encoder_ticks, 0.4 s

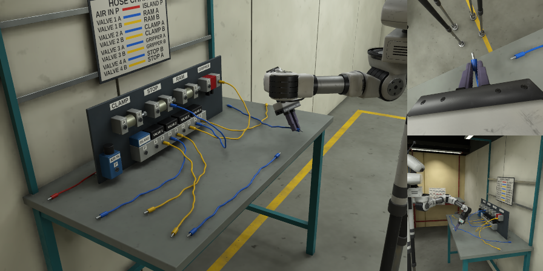R joints -51 95 100 117 -113 -97 127, 561 -29 84, -48 11 -87, 22 98 0, 12. Torso joints 664. Base. Camera -38 1476 769, 52 -75 -41, -83 -56 -4
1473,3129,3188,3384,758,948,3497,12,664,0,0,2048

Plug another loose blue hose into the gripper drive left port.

1439,3155,3152,3342,677,978,3376,0,661,0,0,2048
